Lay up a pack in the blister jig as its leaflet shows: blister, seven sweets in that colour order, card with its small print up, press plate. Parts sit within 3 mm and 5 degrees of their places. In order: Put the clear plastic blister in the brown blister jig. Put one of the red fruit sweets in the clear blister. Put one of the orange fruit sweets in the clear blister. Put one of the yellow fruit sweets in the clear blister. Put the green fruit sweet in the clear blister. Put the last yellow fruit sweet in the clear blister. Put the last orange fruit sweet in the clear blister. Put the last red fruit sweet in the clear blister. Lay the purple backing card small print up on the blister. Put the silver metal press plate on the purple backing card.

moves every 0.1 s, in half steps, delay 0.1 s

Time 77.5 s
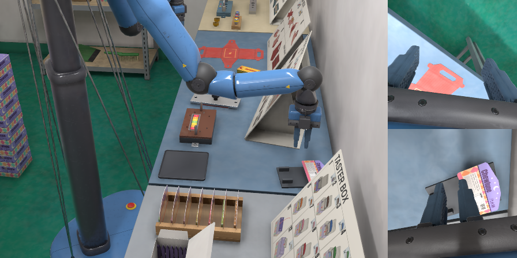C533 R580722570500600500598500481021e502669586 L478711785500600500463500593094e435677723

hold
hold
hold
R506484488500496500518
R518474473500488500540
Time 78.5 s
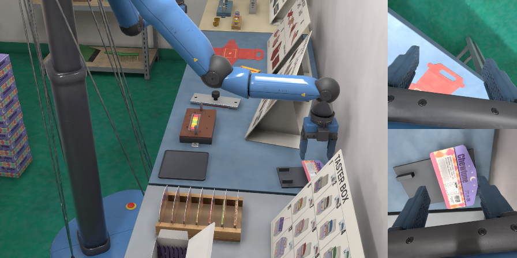C533 R590726557499600500600501499078e513661579 L479711785500600500463500593094e435677723

R502510496
R498502501
hold
hold
hold
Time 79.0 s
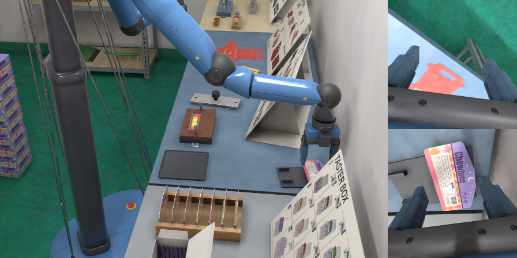C533 R590728556500600500600500501078e515659578 L478711785500600500463500593094e435677723

R504516495
R503530491
R503528493
R500520497
R500514500
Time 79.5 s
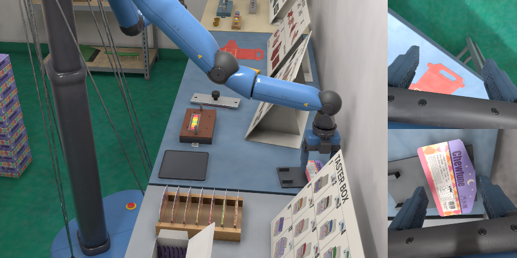C533 R591734554499600500600501501078e517656577 L478711785500600500463500593094e435677723

R500516500
R500512500
R500508500
hold
hold
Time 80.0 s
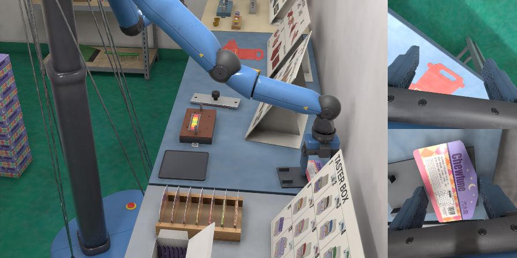C533 R591737554499600500600501501078e518655576 L478711785500600500463500593094e435677723

R500498500500498500493
hold
hold
hold
hold
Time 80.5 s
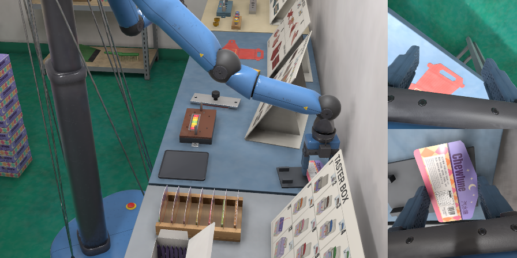C533 R591737554499600500600501502072e518655576 L478711785500600500463500593094e435677723

hold
R490480502
R476464507500502500500
R447470518
R421482526500502500500
R408486532500504500500
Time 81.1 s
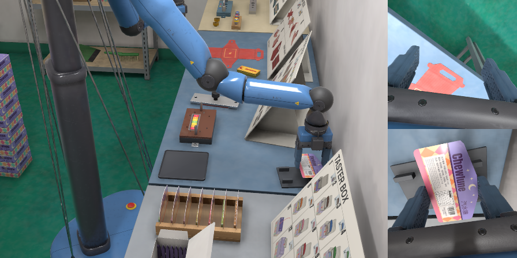C533 R583731557500600500600500501072e510663579 L479711785500600500463500593094e435677723

R406484536
R405484542501502502500
R404484545501502502500
R408486550501504502500
R411488555501504502500
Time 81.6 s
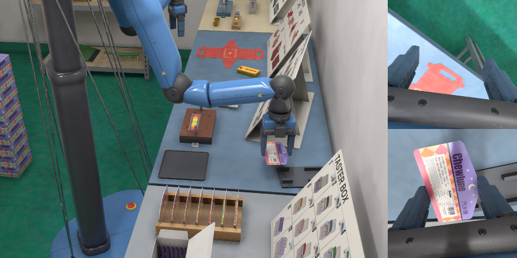C533 R558727568501600500600499498072e483678587 L478711785500600500463500593094e435677723

R416490561500504503500
R420490568500504503500
R424492573501504502500
R427492573500504500500
R429494576500504500500
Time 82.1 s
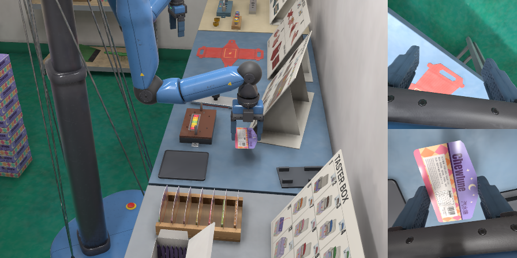C533 R536724586500600499600500494072e461683594 L478711785500600500463500593094e435677723

R433494579501506502500
R433496579
R433496579503504500500
R434496580503504500500
R434498580501504502500
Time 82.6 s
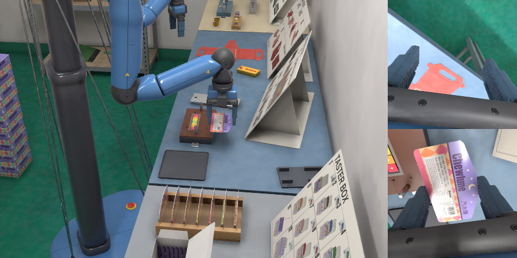C533 R518722608500600499600500490072e443682593 L478711785500600500463500593094e435677723

R432506577501504502500
R433514571503504500500
R449524553
R467532530501502502500
R483528514501502502500
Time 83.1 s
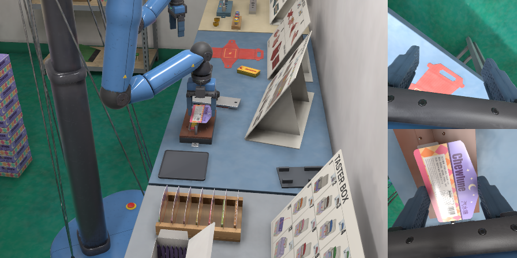C533 R502726626500600499599500487072e437680583 L478711785500600500463500593094e435677723

R495516506
hold
hold
hold
R499512498
R499522498
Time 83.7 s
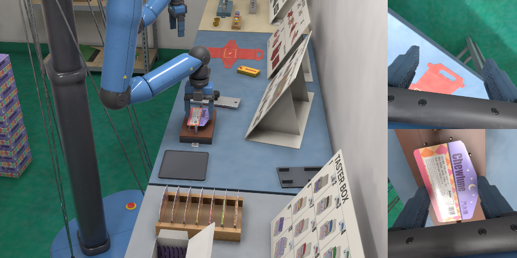C533 R501729627500600500599500487072e436680582 L478711785500600500463500593094e435677723

R499520498
R500512500
R500508500
R500506500
hold
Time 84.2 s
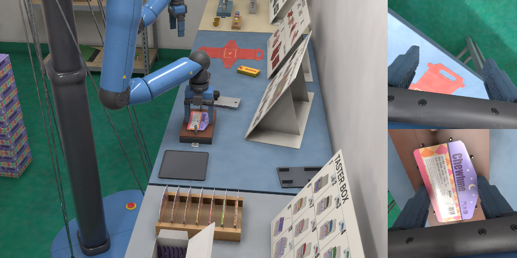C533 R501733627499600500599501487072e436680581 L478711785500600500463500593094e435677723

hold
hold
R500500500500500500505
hold
hold
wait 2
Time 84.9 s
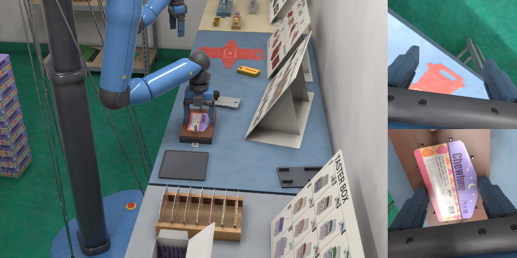C533 R501734627499600500599501487077e435680581 L478711785500600500463500593094e435677723

hold
R503478493500502500500 L512506479500498500500
R509458484500504500500 L527512455500494500500
R521456456500508500500 L541516433500492500500
R534460430500512500500 L549520417500490500500
R539466417500512500500 L554518409500490500500
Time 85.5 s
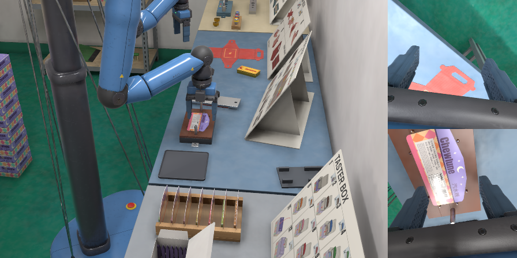C533 R504726620500600500598501482077e434680583 L485714774500600500459500591094e435678718

R541472413499512498500 L554514409500490500500
R542476410497514500500 L551510409499488498500
R539480409497514500500 L550504407499488498500
R538488408497512500500 L551504406499490498500
R533498404498512501500 L551502406500490500500
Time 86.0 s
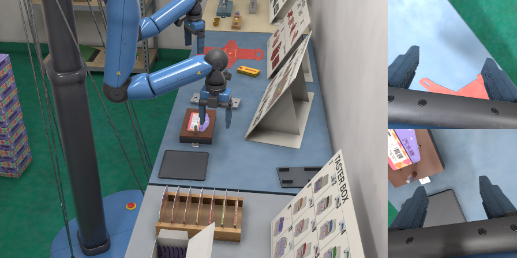C533 R515719596500600501595500470077e437681594 L499717748500600500449499586094e434680708

R526504401498512501500 L550502407498490501500
R521508400497512500500 L550502407497490500500
R516510401497514500500 L550502407499488498500
R512512406497514500500 L548502411499488498500
R511510424497510500500 L540502428499492498500
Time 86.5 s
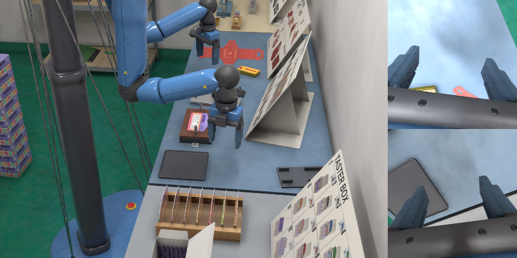C533 R520720569500600501591501458077e448683598 L513718722500600501441499580094e438680702

R508506445500506500500 L528502449499496498500
R505502472 L516500474
hold
R500500500497500500500 L498500501498498501500
hold
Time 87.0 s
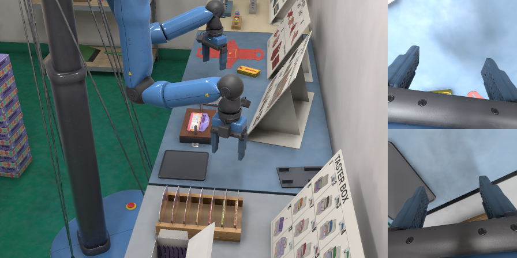C533 R522722559500600501589501455077e454683596 L518718712500600500438500579094e441679700

L500500500500500500500
B499501500
B494505500
B484512500
R494496502 B474520501
